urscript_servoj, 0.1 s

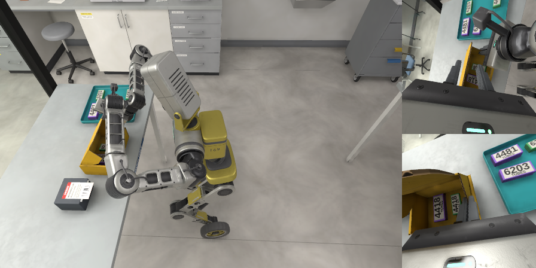R joints 131 38 -101 134 -101 90 108, 403 -134 137, 71 -14 -69, -23 -97 -4, 2. L joints 123 23 -75 102 102 -74 -19, 388 -61 271, 42 -53 -73, -81 14 -57, 36. Torso joints 270. Base. Camera 63 729 1049, -7 -62 -78, -99 13 -2
servoj([2.2895, 0.6668, -1.7651, 2.3426, -1.7659, 1.5791, 1.8842]) # right
rq_move(251) # right
servoj([2.1472, 0.3957, -1.3016, 1.7765, 1.7759, -1.2881, -0.3359]) # left
rq_move(172) # left
set_torso([0.270])
set_base([0.000, 0.000, 0.0000])

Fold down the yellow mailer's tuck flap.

servoj([2.2879, 0.6697, -1.7648, 2.3414, -1.7628, 1.5763, 1.8844]) # right
rq_move(255) # right
servoj([2.1107, 0.3679, -1.3289, 1.7612, 1.7295, -1.2524, -0.3401]) # left
